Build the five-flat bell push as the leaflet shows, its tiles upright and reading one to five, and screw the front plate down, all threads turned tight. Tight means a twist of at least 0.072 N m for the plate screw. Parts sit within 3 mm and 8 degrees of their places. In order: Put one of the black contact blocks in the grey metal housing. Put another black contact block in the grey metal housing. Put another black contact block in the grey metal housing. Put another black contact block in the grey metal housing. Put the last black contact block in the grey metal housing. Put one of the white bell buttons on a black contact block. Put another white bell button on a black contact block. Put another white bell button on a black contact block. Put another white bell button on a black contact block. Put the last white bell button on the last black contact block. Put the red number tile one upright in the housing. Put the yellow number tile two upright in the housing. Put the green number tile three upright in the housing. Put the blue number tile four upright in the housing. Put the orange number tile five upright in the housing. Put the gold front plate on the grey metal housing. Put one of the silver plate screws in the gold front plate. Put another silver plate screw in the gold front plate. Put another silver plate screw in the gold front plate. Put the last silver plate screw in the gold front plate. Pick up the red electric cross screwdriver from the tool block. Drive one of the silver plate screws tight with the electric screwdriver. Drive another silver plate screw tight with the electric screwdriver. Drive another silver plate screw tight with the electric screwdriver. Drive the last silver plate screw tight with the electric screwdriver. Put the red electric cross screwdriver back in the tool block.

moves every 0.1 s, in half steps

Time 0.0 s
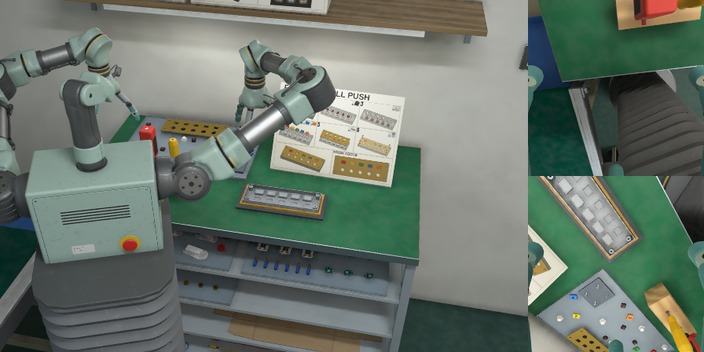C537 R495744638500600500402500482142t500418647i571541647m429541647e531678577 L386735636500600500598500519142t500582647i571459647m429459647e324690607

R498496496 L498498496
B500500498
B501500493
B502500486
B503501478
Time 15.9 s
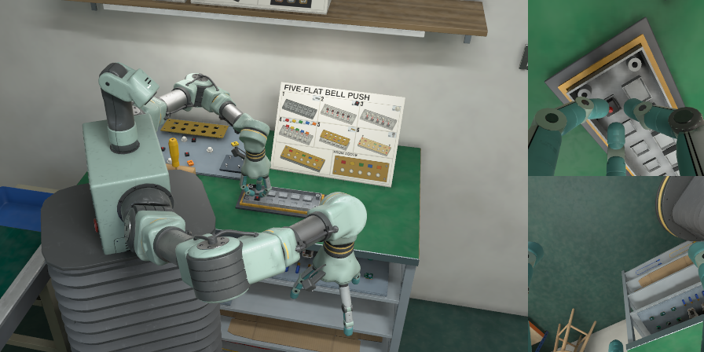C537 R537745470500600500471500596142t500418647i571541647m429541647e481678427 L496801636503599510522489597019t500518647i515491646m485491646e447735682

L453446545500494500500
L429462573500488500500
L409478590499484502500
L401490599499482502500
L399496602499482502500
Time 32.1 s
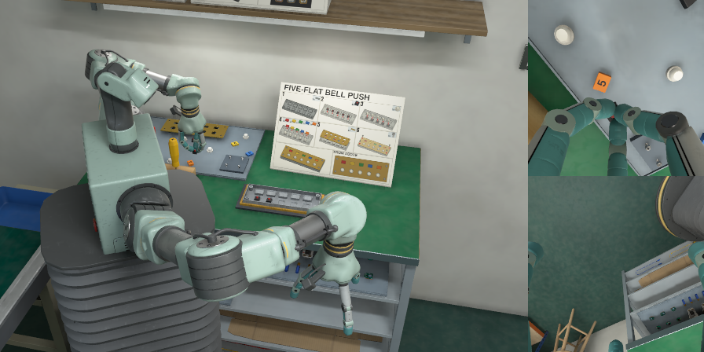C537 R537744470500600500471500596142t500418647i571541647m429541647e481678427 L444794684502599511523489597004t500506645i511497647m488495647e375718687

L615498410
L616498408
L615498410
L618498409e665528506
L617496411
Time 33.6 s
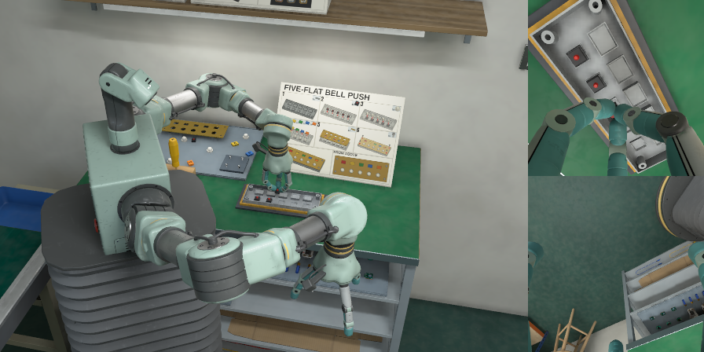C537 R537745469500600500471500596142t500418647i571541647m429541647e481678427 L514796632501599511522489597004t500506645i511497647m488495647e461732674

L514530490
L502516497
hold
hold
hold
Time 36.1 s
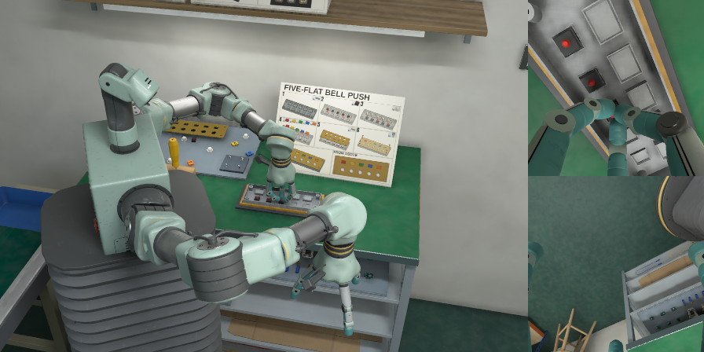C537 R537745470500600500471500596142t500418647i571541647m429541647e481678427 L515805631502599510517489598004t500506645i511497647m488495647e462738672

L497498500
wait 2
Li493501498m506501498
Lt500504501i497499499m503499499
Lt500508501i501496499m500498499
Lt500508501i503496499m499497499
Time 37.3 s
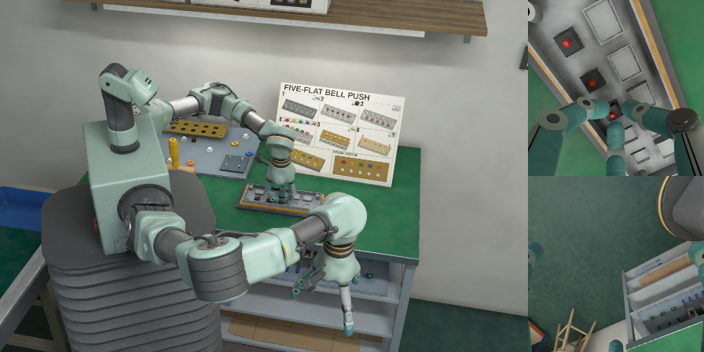C537 R537745470500600500471500596142t500418647i571541647m429541647e481678427 L515804631502599510517489598015t500515647i514492646m486492646e462738672

L499478502
L494464505t500504500i503498500m497499500
L485448511
L465442532
L438452557
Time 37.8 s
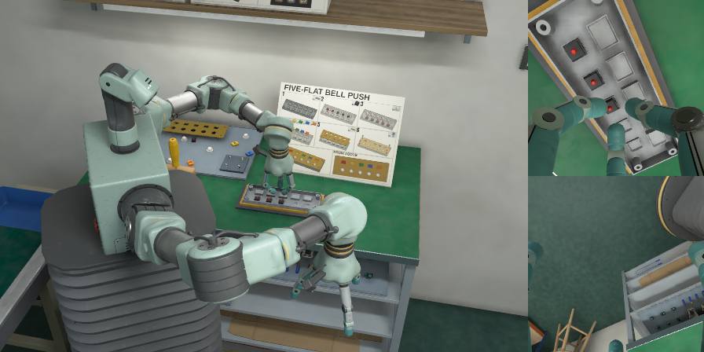C537 R537745469500600500471500596142t500418647i571541647m429541647e481678427 L513796634503599510517489598022t500519647i516491646m484491646e460733674

L415470579
L400484593
L395494597
L394498599
L394498599
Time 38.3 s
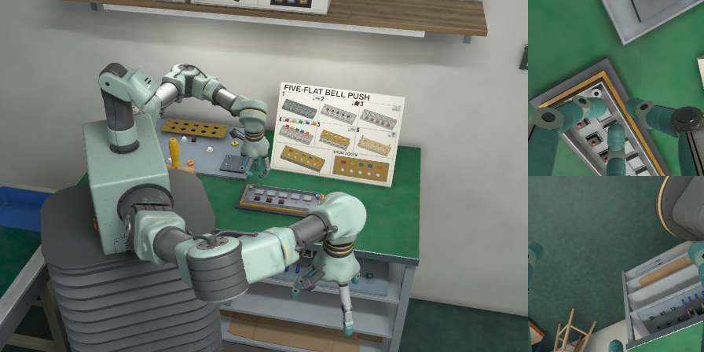C537 R537744470500600500471500596142t500418647i571541647m429541647e481678427 L493794653503599510517490598022t500519647i517490646m484491646e437730687

L395498600
L395498597500498503500
L395498597
L395498597
L394498599
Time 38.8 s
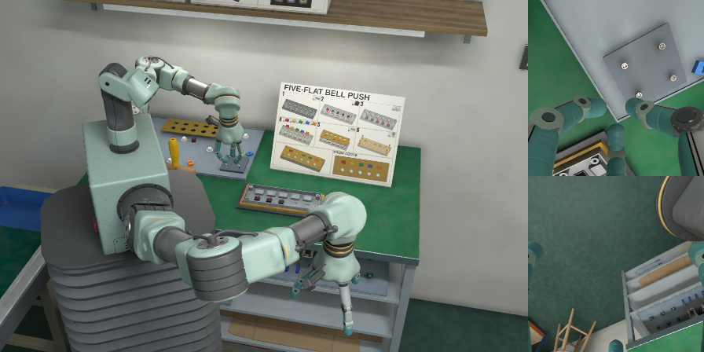C537 R537744470500600500471500596142t500418647i571541647m429541647e481678427 L472794673502599510516490598022t500519647i517490646m484491646e409726692

L394498599
L394496599
L395496597
L395496597
L395498597
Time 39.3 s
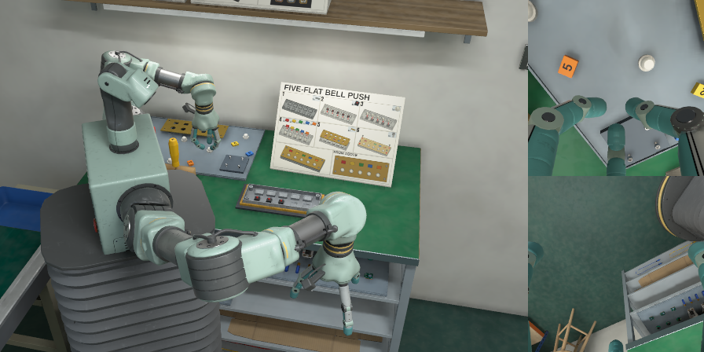C537 R537744470500600500471500596142t500418647i571541647m429541647e481678427 L451794693502599510516490598022t500519647i517490646m484491646e383720689

L395498597e410478471
L395498597e417482468
L395496597e429486469
L393498596e438488471
L393498596
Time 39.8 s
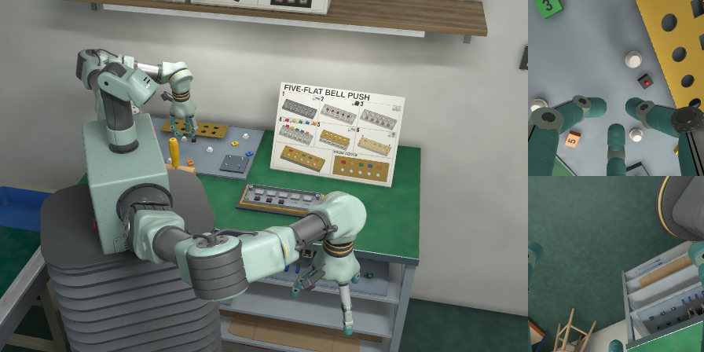C537 R537744470500600500471500596142t500418647i571541647m429541647e481678427 L430794713502599510516490598022t500519647i517490646m484491646e367715683

L395498597
L395498597
L395496597
L394496599
L395498597
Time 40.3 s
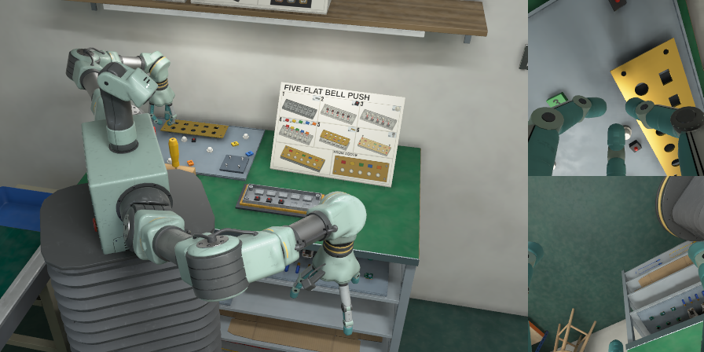C537 R537744470500600500471500596142t500418647i571541647m429541647e481678427 L408794733502600510516490598022t500519647i517490646m484491646e361713680

L395500597502498501500e508512506
L402508590
L416524578
L438538557
L463546532
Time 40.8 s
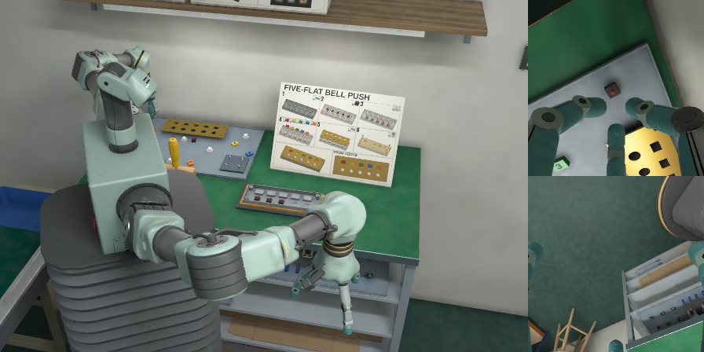C537 R537744470500600500471500596142t500418647i571541647m429541647e481678427 L391799750501600509515490598022t500519647i517490646m484491646e364717682

L482538515
hold
hold
hold
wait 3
L500498497
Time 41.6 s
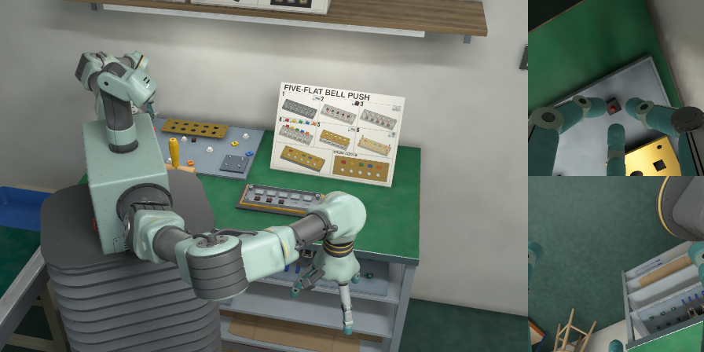C537 R537744470500600500471500596142t500418647i571541647m429541647e481678427 L390803751501599510515490598022t500519647i517490646m484491646e367718683

L501496496
hold
L501496496
hold
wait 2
L499504502500504497500
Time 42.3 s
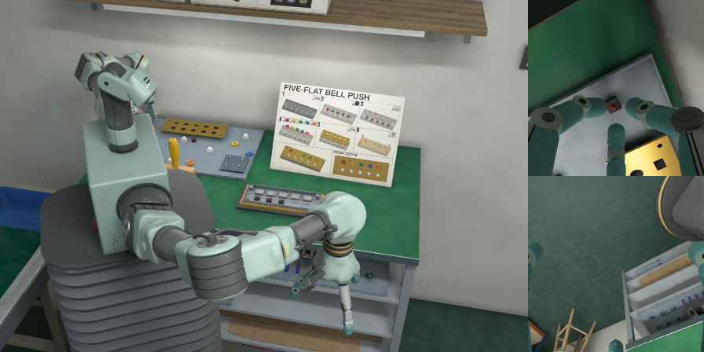C537 R537744470500600500471500596142t500418647i571541647m429541647e481678427 L390803750501599510515490598022t500519647i517490646m484491646e367718683

L501512506500506497500
L501516506501506498500
L500514503t500496500i497502500m503501500
L500508500t500495500i496502500m504502500
L498504499t500495500i496502500
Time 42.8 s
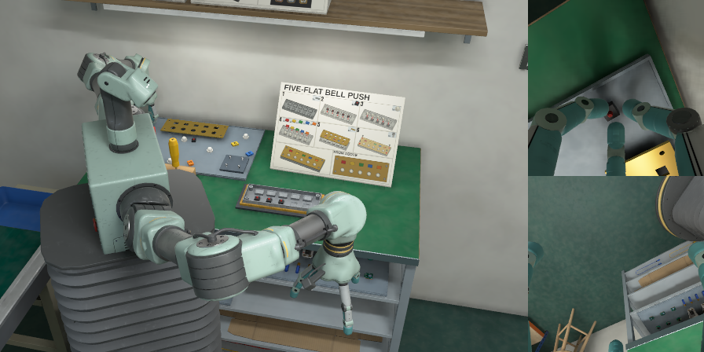C537 R537744470500600500471500596142t500418647i571541647m429541647e481678427 L391806751502599510518489598016t500515647i514492646m486492646e369719684

Lt500495500i496502500m504502500
Lt500495500i496502500m504502500
Lt500495500i496503500m504502500
Lt500495500i500501500m501500500
Lt500495500m500500499
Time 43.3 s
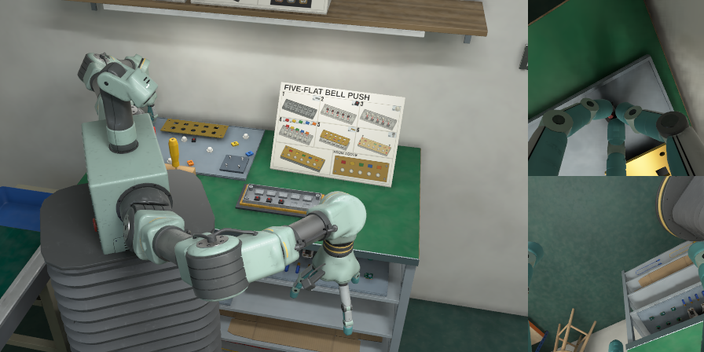C537 R537744470500600500471500596142t500418647i571541647m429541647e481678427 L391806751502599511518489598007t500508647i512494647m489494647e369719684

Lt500499500i497501499m503501499
Lt500498498i493503497m506503497
Lt500499498
L498496499
L498492499
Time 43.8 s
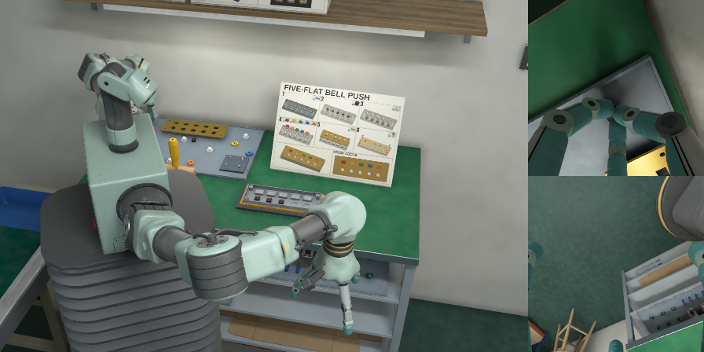C537 R537744470500600500471500596142t500418647i571541647m429541647e481678427 L391806752502599510518489598004t500506645i511496647m488495647e369719684

L500484497
L500474497
L503454492
L514436483
L542434458500502500500e465482483
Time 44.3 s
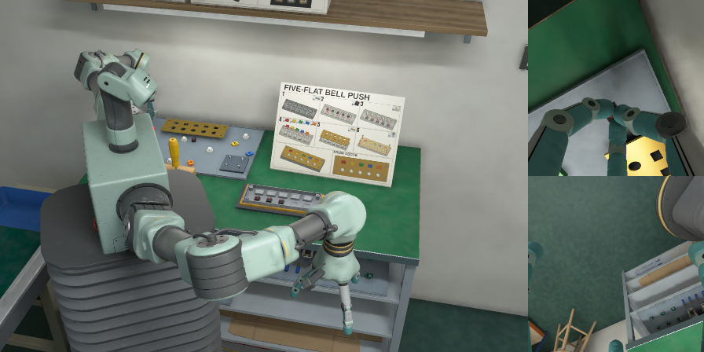C537 R537744470500600500471500596142t500418647i571541647m429541647e481678427 L392799750502599511518489598004t500506645i511496647m488495647e366717683

L570446432
L594466412
L605482403
L607492400
L609496398
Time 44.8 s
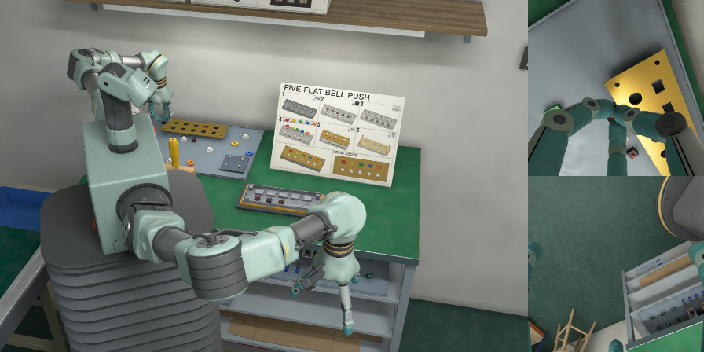C537 R537744470500600500471500596142t500418647i571541647m429541647e481678427 L411794733502599511519489598004t500506645i511496647m488495647e361714680

L609496398e521506512
L610496396e533512519
L611496397e543516523
L611496397
L610496399498502499500
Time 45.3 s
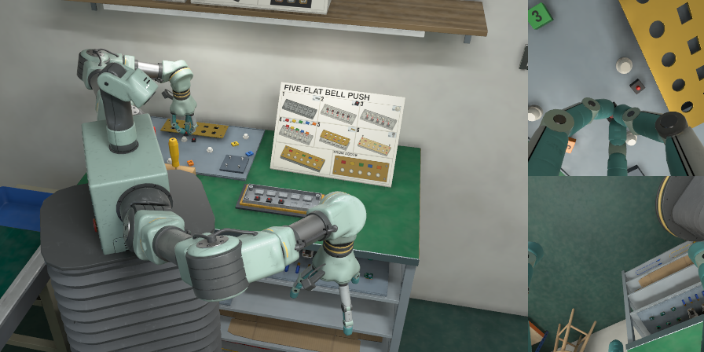C537 R537744470500600500471500596142t500418647i571541647m429541647e481678427 L432794714502599511519489598004t500506645i511496647m488495647e368716683

L609496398
L609498398
L609498398
L609498398
L609496398
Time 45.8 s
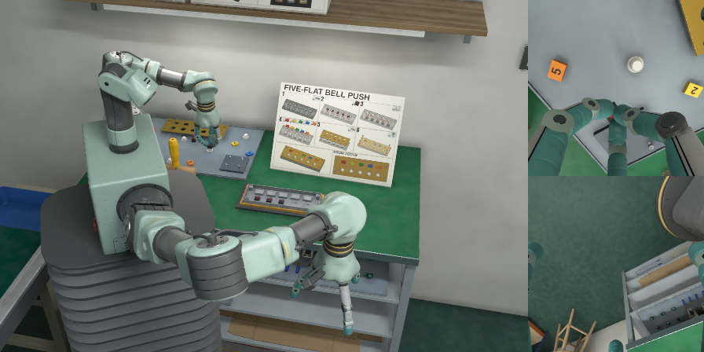C537 R537744470500600500471500596142t500418647i571541647m429541647e481678427 L454793694502599510520489597004t500506645i511496647m488495647e384720690

L609496398
L609496398e632524515
L609496398
L607496400
L607496400
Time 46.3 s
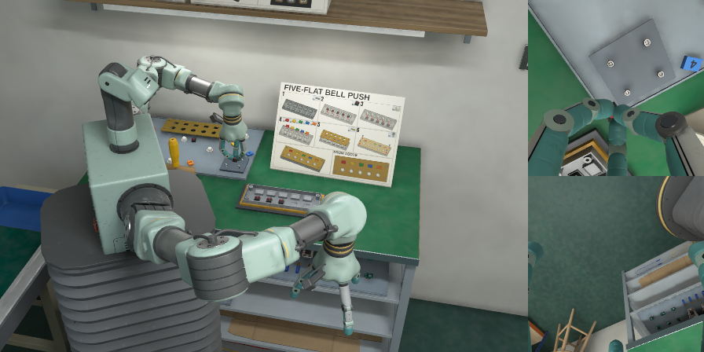C537 R537744470500600500471500596142t500418647i571541647m429541647e481678427 L479793671502599510520490597004t500506645i511496647m488495647e410725692

L609498398500502500500
L610498399
L610496399
L609496398
L609496398
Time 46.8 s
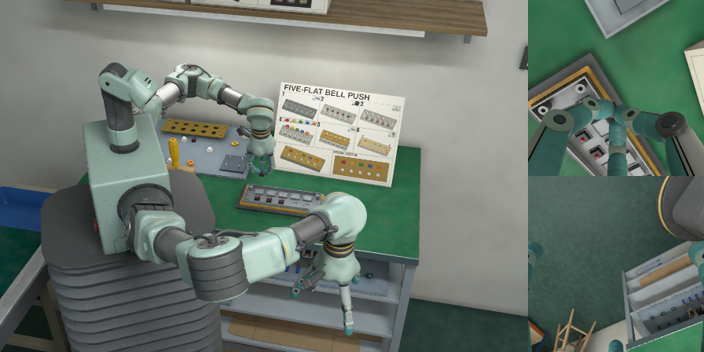C537 R537744470500600500471500596142t500418647i571541647m429541647e481678427 L502793651502599510521490597004t500506645i511496647m488495647e440729686

L609498398
L606498401
L599506408
L585516421
L559528444
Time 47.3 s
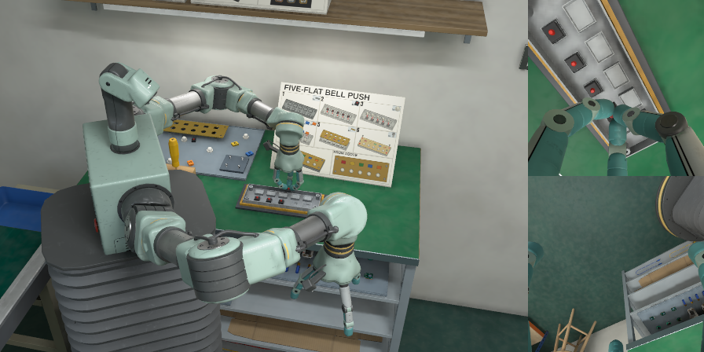C537 R537745469500600500471500596142t500418647i571541647m429541647e481678427 L523795632502599510520490597004t500506645i511496647m488495647e465732671

L533536467
L512530486500502497500
hold
hold
hold
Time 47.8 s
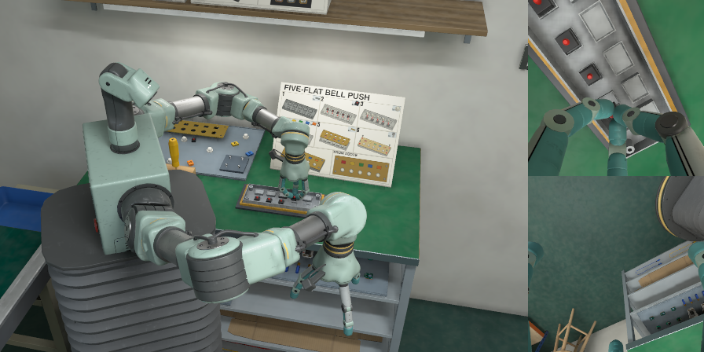C537 R537744470500600500471500596142t500418647i571541647m429541647e481678427 L526800629503599510521489597004t500506645i511496647m488495647e469735667

L497498500500500500500
hold
L497502500
L496508502
L494516501
L494518501
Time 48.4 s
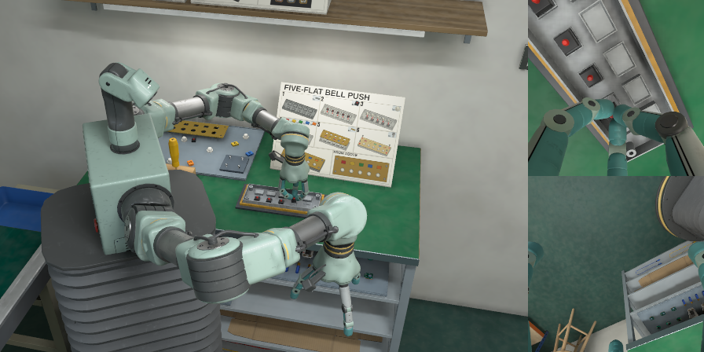C537 R537745470500600500471500596142t500418647i571541647m429541647e481678427 L525801629502599510521489597004t500506645i511496647m488495647e469736667

L497516500
L499512502
L499508502
L497506500
L497506500
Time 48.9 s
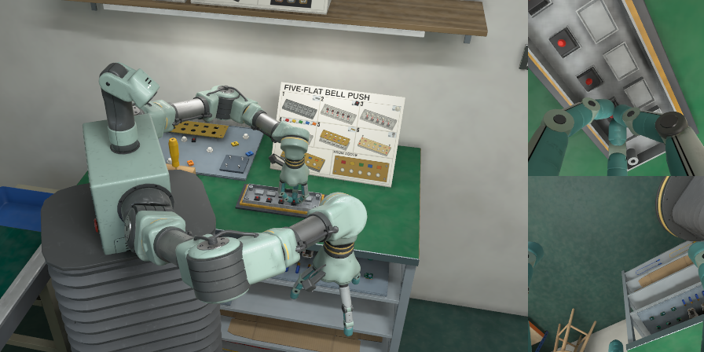C537 R537745470500600500471500596142t500418647i571541647m429541647e481678427 L525804629502599510521489597004t500506645i511496647m488495647e469738666

hold
L497502500
hold
hold
hold
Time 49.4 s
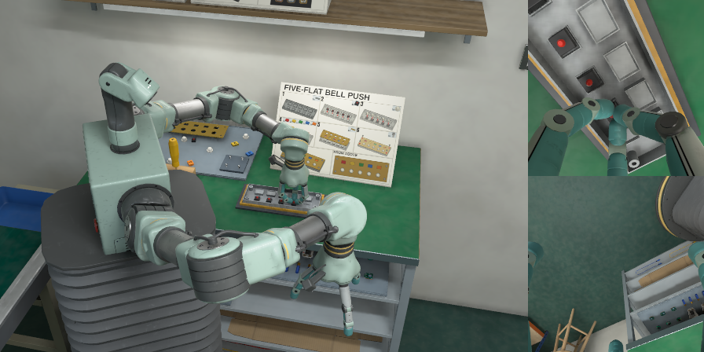C537 R537745470500600500471500596142t500418647i571541647m429541647e481678427 L525805629502599510521489597004t500506645i511496647m488495647e469738666

hold
hold
L496498502
L495498504
hold
hold
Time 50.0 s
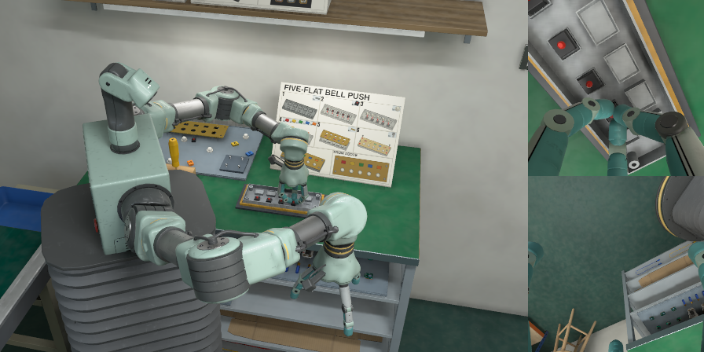C537 R537745470500600500471500596142t500418647i571541647m429541647e481678427 L525805629503599510521489597004t500506645i511496647m488495647e468738666

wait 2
Lt500502500i496500498m504500498
Lt500507501i500498499m501498499
Lt500509502i502497500m499497500
Li502497500m499497500
L497498500m499498500
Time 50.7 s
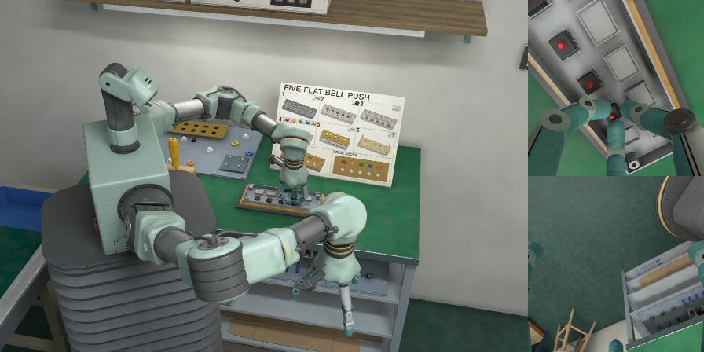C537 R537745470500600500471500596142t500418647i571541647m429541647e481678427 L525805629502599510521489597013t500514647i513493646m487493647e468738666

hold
L497494500t500501500
L497490500
L497482500
L496472502t500504500i503498500m497498500
L489454509
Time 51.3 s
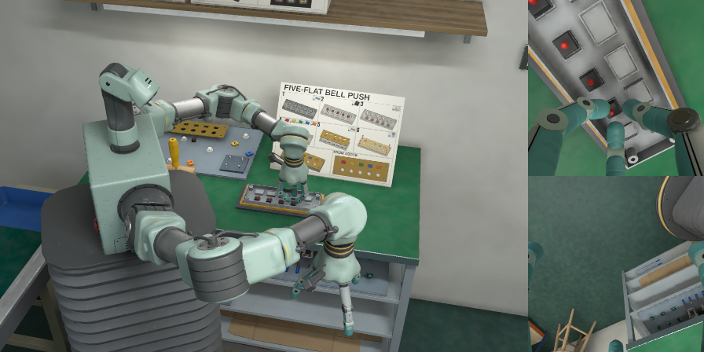C537 R537745470500600500471500596142t500418647i571541647m429541647e481678427 L525802629502599510521489597018t500517647i514492646m486491646e468737667

L478442521
L454446548502498501500
L428462574503496502500
L410478593504494501500
L400490601504494501500
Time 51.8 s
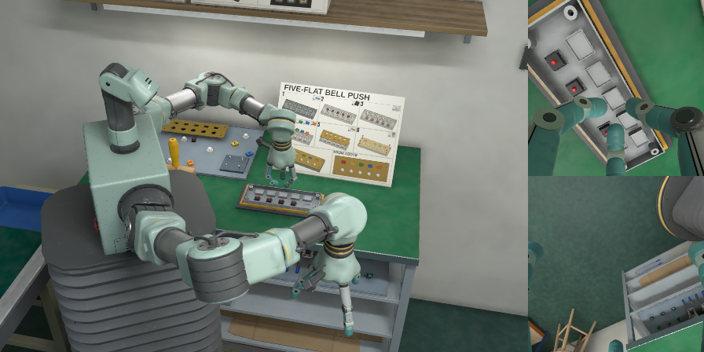C537 R537745470500600500471500596142t500418647i571541647m429541647e481678427 L514794641502599512519488597022t500519647i516491647m484490646e459731676

L397494604506496499500
L396498603507496500500
L397498604507496500500
L397498604507494500500
L397498604507494500500
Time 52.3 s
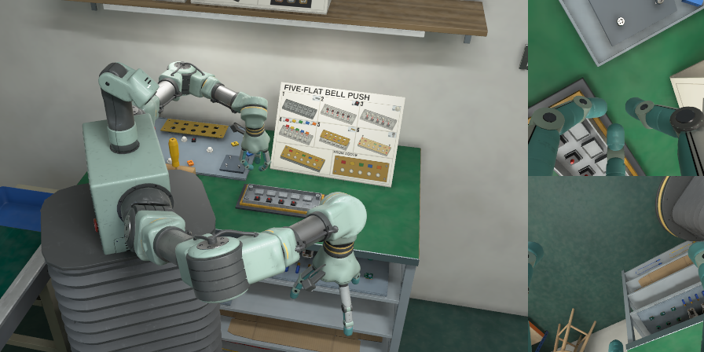C537 R537744470500600500471500596142t500418647i571541647m429541647e481678427 L493794663502599517516483597022t500519647i516491647m484490646e434728688

L397498604
L397498604504496501500
L397496604506496499500
L397496604507494500500
L396498603507494500500
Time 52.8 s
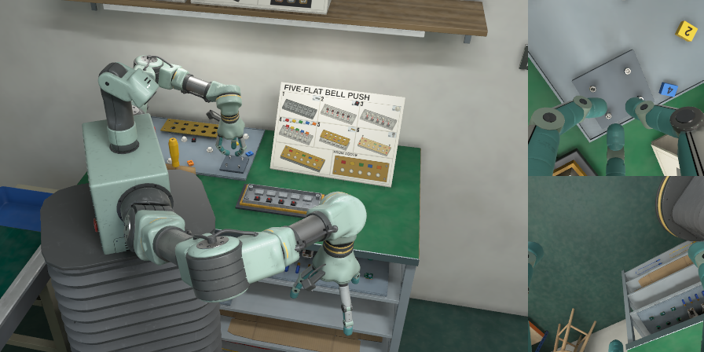C537 R537744470500600500471500596142t500418647i571541647m429541647e481678427 L473794684502598520513479597022t500519647i516491647m484490646e408725692

L397498601507494500500
L399498602507496500500
L399496602507496500500
L399496602506496499500
L397498604507494497500
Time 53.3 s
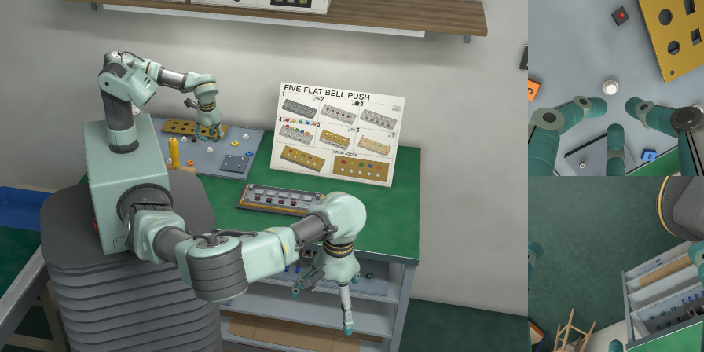C537 R537744470500600500471500596142t500418647i571541647m429541647e481678427 L452794705501597525509475596022t500519647i516491647m484490646e385720690

Re503500502 L400502601507494497500e420484475
L409516590508494499500e438492481
L424530573507496500500
L449544548507496500500
L471546524506496499500
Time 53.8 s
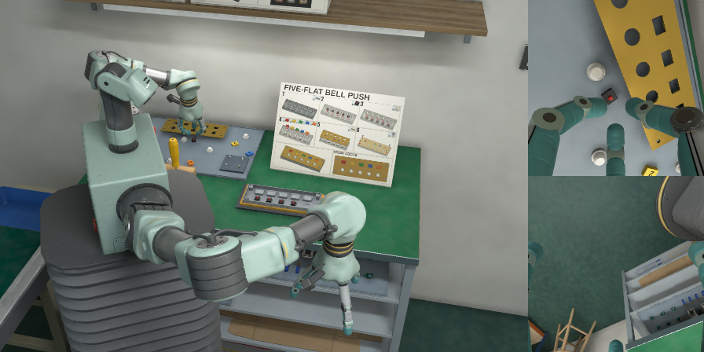C537 R537744470500600500471500596142t500418647i571541647m429541647e481678427 L437799721501596529506471596022t500519647i516491647m484490646e373718686

L489534509
L494518501503498500500
L498504499
hold
hold
hold
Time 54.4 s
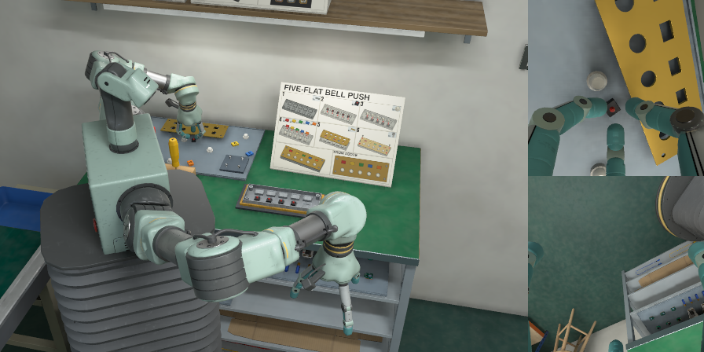C537 R537744470500600500471500596142t500418647i571541647m429541647e481678427 L436803722501595530505470595022t500519647i516491647m484490646e373718686

hold
hold
L501496498
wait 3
L500506503501498498500
L501512508
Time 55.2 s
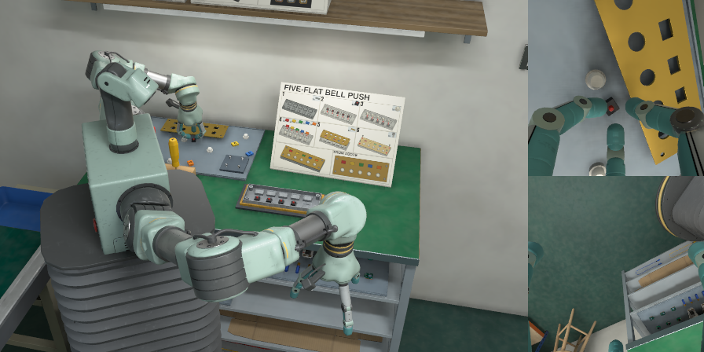C537 R537744470500600500471500596142t500418647i571541647m429541647e481678427 L436803722501595531504469595022t500519647i516491647m484490646e374718686

L501516508501498498500
L499514504t500495500i497502500m503502500
L500510500t500494500i496503500m504503500
L498506499t500494500i496503500
Lt500494500i495503500m504503500
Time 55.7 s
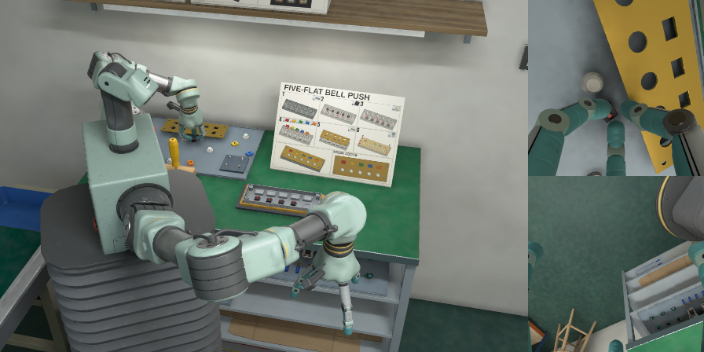C537 R537744470500600500471500596142t500418647i571541647m429541647e481678427 L437806723501595531503469595012t500513647i513493647m487493647e375719687

Lt500494500i495502500m504502500
Lt500494500i495502500m504502500
Lt500494500i499500500m501500500
Lt500498498i495502497m505502497
Lt500499498i494503497m506503497
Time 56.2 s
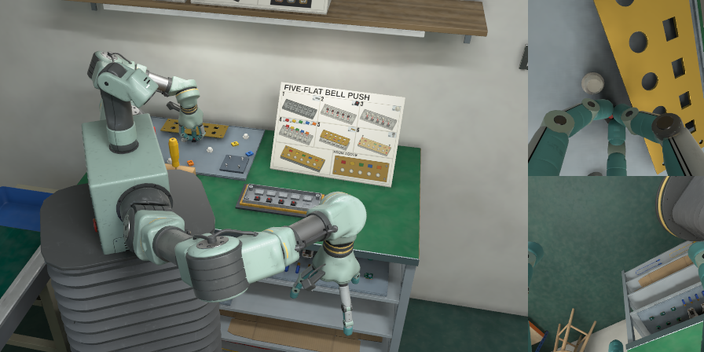C537 R537744470500600500471500596142t500418647i571541647m429541647e481678427 L437806723501595531503469595004t500506646i511495647m488495647e375719687

Li494503497
Li494502497
L498494499m506501497
L498490499
L498484499
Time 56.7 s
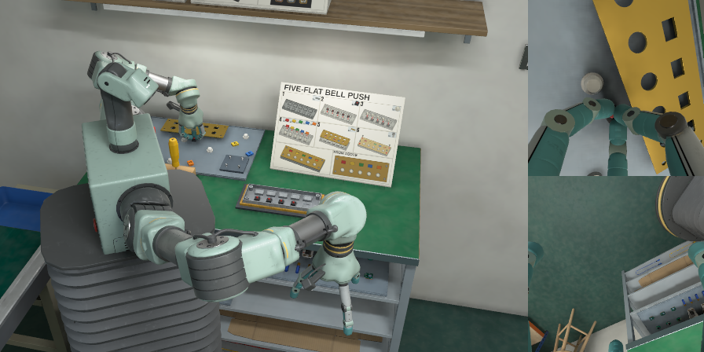C537 R537744470500600500471500596142t500418647i571541647m429541647e481678427 L437805723501595531503469595004t500506645i511496647m488496647e375719687

L500476497
L503456492
L510438485
L536438462
L563450434500502500500
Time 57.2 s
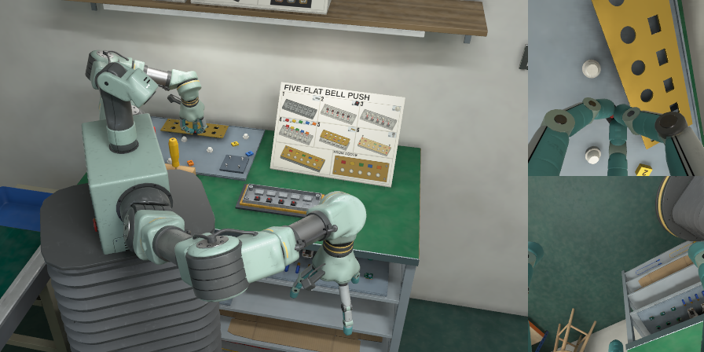C537 R537744470500600500471500596142t500418647i571541647m429541647e481678427 L440796720501595531503469595004t500506645i511496647m488496647e374718686

L587470415500504500500
L597484404500506500500
L599492401
L599496398500504500500
L599498398500504500500
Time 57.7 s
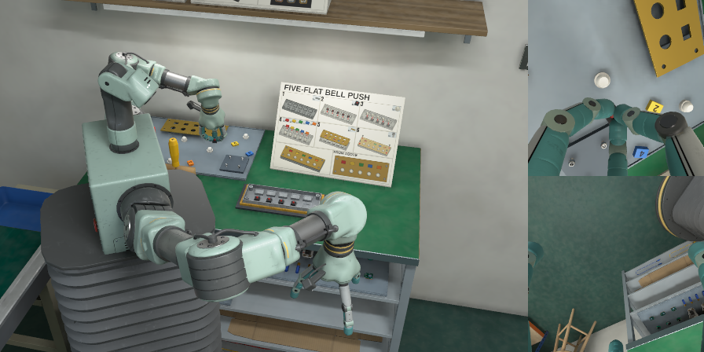C537 R537744470500600500471500596142t500418647i571541647m429541647e481678427 L460794701502595531506469595004t500506645i511496647m488496647e388721691

L599498398500506500500e622522515
L600498399
L600496399500506500500
L600496399
L599498398500506500500
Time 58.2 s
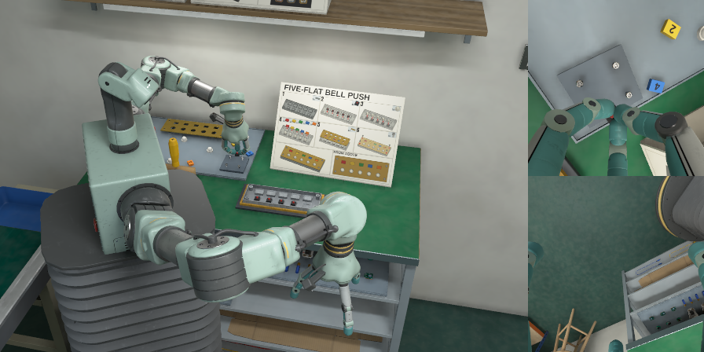C537 R537744470500600500471500596142t500418647i571541647m429541647e481678427 L481794680503595531510469594004t500506645i511496647m488496647e413725692

L600498399
L600498399500506500500
L600496399
L600496399500506500500
L599498398e631502443
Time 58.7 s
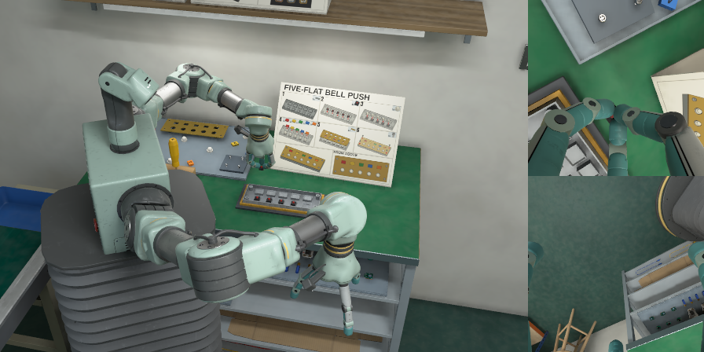C537 R537744470500600500471500596142t500418647i571541647m429541647e481678427 L502794660504595531513469594004t500506645i511496647m488496647e441729685

L599498398498506499500e627496435
L597498400e626486425
L599496401500506497500
L599496401
L596498402501506498500
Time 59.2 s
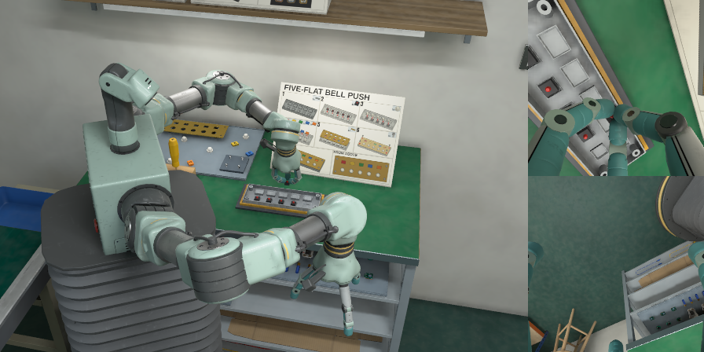C537 R537745470500600500471500596142t500418647i571541647m429541647e481678427 L522794640505595531516469594004t500506645i511496647m488496647e466727671

L589508409e593498406
L577518422500506500500e579500412
L552528446e553510435
L529534469498506499500e526524462
L511528488
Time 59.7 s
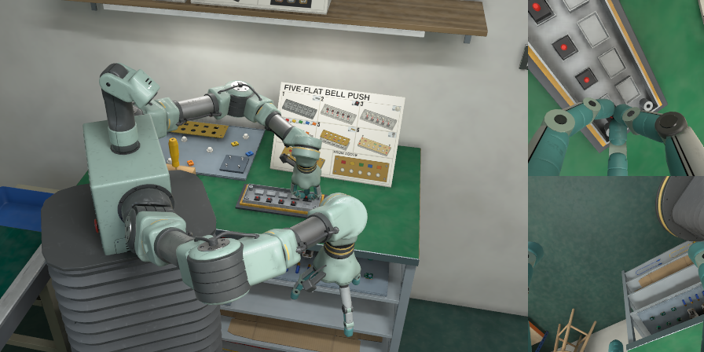C537 R537745469500600500471500596142t500418647i571541647m429541647e481678427 L535799627506595531520469593004t500506645i511496647m488496647e480728656

L502516497
hold
hold
hold
hold
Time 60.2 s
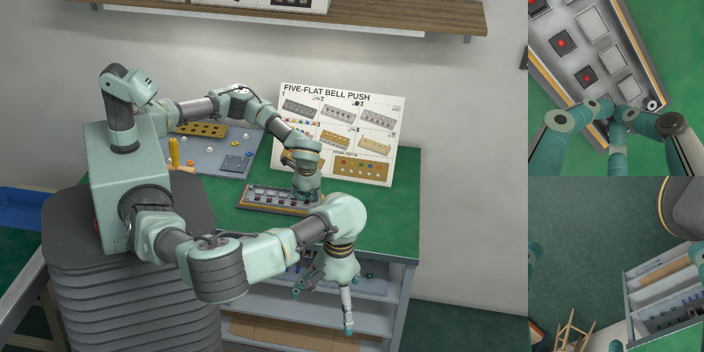C537 R537745469500600500471500596142t500418647i571541647m429541647e481678427 L536800626507595530520469593004t500506645i511496647m488496647e480730655

hold
L496498502
L493498503
hold
hold
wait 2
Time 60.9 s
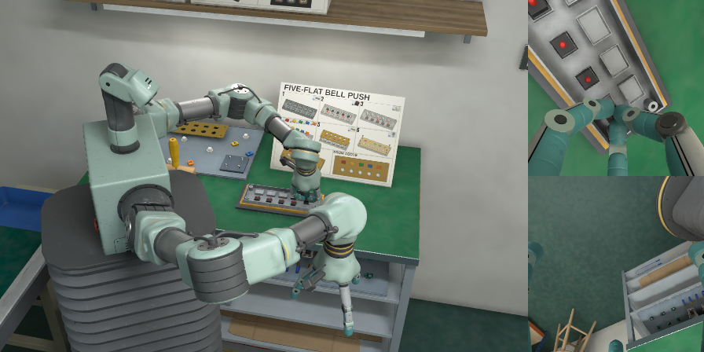C537 R537745470500600500471500596142t500418647i571541647m429541647e481678427 L535800626507595530520469593004t500506645i511496647m488496647e480730655

L496502502500498500500
L496506502
L496510502
L497512500500498500500
L497512500
